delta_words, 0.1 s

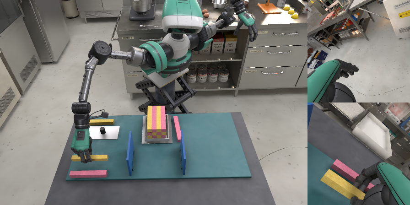R -329 867 633, 0 100 -6, -2 -6 -100, 15, tips 15 32 124, 24 62 125, 6 62 125, -10 42 56, -22 42 51. L 507 683 1340, 0 100 0, -66 0 75, 96, tips 15 12 123, 21 -106 124, 4 -106 125, -13 -107 122, -28 -104 102. Base. Camera 933, -3 66 75, 100 5 0

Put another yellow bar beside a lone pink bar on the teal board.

R down 9 tipaway 0 close 15t501510497i499495499m501496499r500500501l501500501 L right 0 B500500500
